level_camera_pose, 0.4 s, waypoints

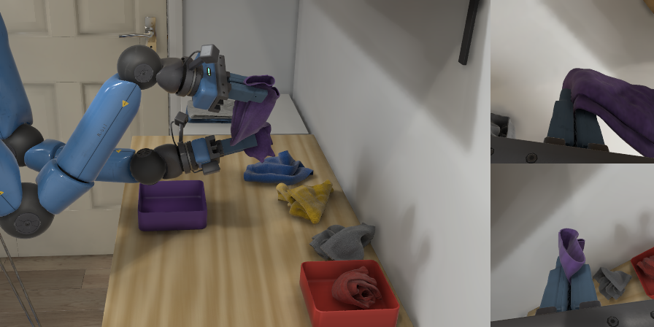R 36 363 1073, 92 26 30, 12 54 -83, 7. L 29 517 1202, 96 -22 18, 3 -55 -83, 7. Base. Camera 1590, 1 43 90, 100 -3 0
R509591518592526530512554417007 L507629551596478518503445417007 B500500500

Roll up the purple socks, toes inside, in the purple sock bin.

R511597514592520534510572432000 L507625553596477515495431428004
